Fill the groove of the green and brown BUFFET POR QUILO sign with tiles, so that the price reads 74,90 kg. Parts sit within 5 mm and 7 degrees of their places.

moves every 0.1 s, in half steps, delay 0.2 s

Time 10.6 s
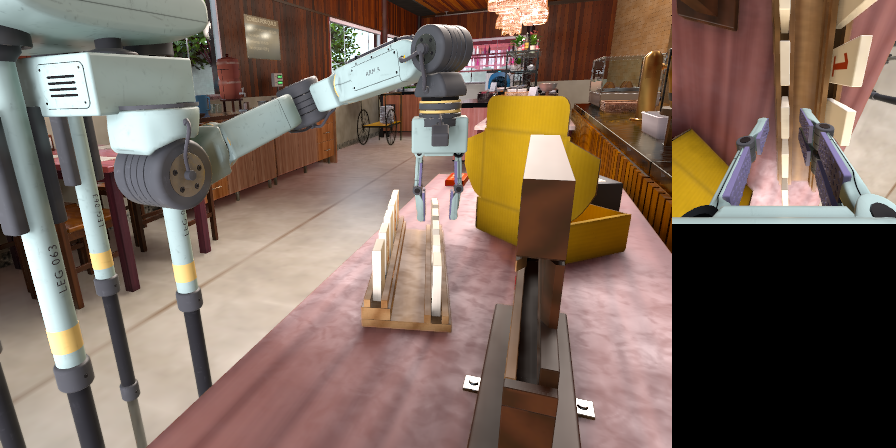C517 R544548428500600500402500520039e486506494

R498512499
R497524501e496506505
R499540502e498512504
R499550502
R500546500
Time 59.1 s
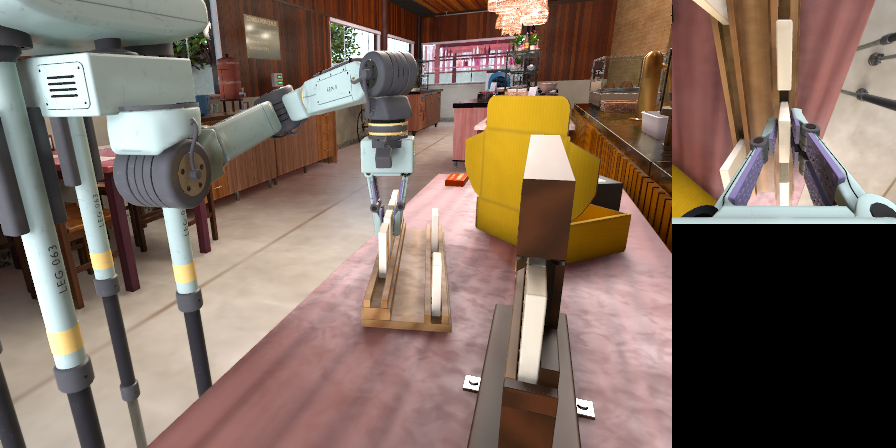C517 R524556432500600500402500519012e471510504

hold
hold
hold
R500498500
R500486500e496486498
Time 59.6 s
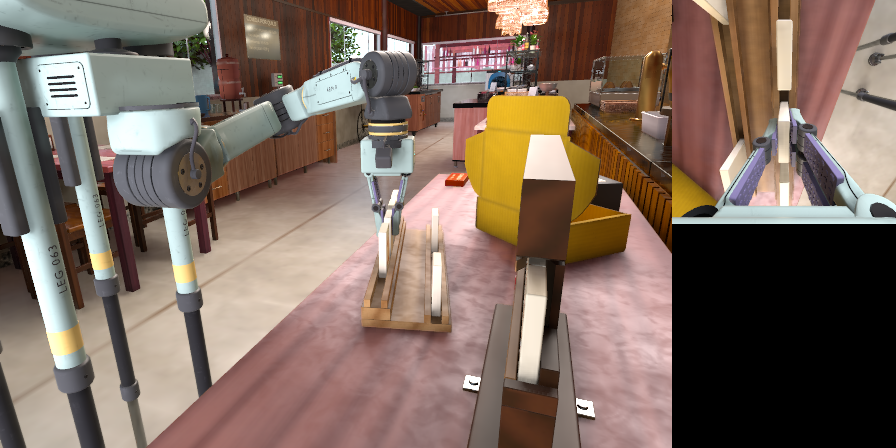C517 R524556432500600500402500519011e471510504

R498470499
R492444498
R480426495
R459424478500502500500
R442434459500504500500
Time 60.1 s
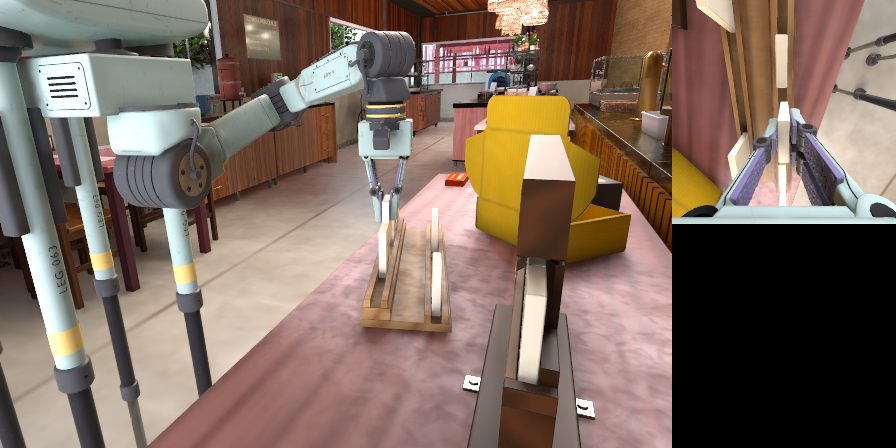C517 R523547432500600500402500519011e471506503

R448450433500504500500e516450472
R463466411499506502500e539444457
R477478396499506502500
R487486394499504502500e573466436
R494490393497504501500e587486426
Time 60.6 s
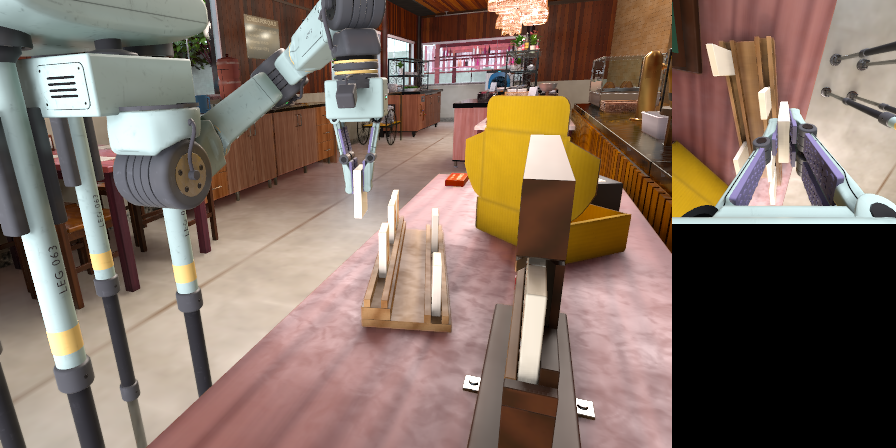C517 R511532415501600501403500523011e474493497

R497492392497504501500e580484421
R500492389498506499500
R502494390
R504496391498504499500e569498403
R506496392498506499500e567508399
